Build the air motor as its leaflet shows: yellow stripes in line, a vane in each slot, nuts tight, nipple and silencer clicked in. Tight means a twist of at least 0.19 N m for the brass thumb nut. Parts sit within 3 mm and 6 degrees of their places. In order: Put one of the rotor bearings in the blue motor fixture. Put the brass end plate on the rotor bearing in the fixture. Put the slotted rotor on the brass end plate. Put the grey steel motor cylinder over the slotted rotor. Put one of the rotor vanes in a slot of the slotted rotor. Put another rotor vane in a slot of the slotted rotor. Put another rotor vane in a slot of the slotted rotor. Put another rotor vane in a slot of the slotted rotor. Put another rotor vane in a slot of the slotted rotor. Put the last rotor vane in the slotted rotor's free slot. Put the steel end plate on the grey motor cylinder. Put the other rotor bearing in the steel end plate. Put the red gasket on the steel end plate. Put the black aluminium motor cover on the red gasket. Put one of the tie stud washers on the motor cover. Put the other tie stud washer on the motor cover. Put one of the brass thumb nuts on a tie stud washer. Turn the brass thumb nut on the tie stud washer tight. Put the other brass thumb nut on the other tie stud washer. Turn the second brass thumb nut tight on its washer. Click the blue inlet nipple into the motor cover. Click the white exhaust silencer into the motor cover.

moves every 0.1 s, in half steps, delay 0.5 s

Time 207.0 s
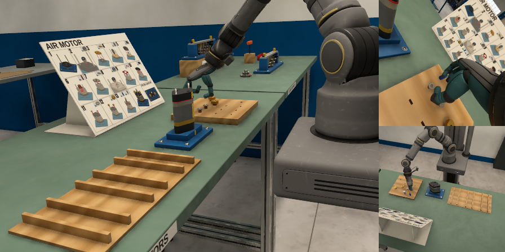C517 R505563526500600500400500508014t514520590i514557590m505537561e565472472

hold
hold
hold
hold
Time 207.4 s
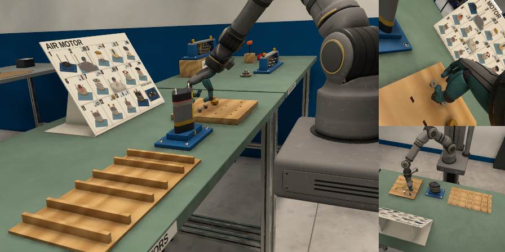C517 R505563526500600500400500507016t514519590i514559591m505537562e564472472

hold
hold
R499520498501502502500
R499538498500502503500
R499538498
R500524500
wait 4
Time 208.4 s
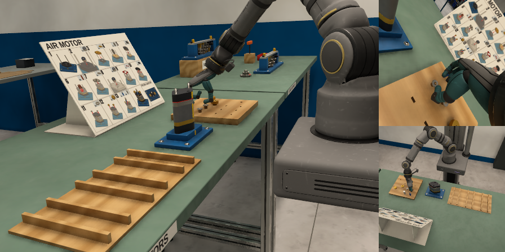C517 R505567526500600500400500508016t514519590i514559591m505537562e565474474

Rt501505500i501495500
hold
hold
Ri500495500
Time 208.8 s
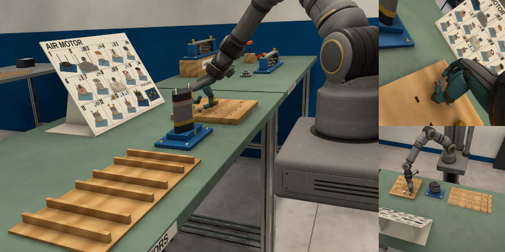C517 R505569526499600500400499508016t514519590i514559591m505537562e565475474

Rt500501500i500495500
Rt500502500
Rt500503500i500495500
Rt500503500i500495500
Rt500499499i500499499
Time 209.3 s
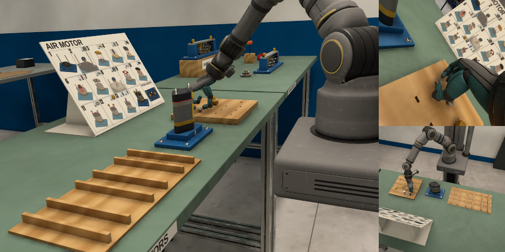C517 R505569526499600500400499508009t514524590i515554591m505537562e565475474

Rt501502498i501497498m500500499
Rt501503498m500500497
Rt501504499i501497499
Rt500504499m500500497
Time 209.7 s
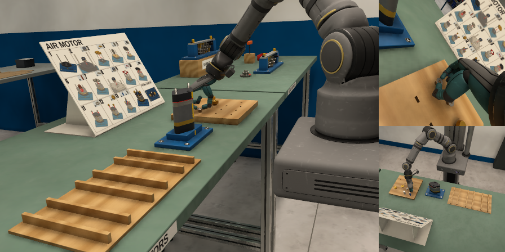C517 R505569526499600500400499508005t514525591i515550593m505537562e565475474

Ri500496498m500500497
Rt500504498
Rm500500497
R500496500
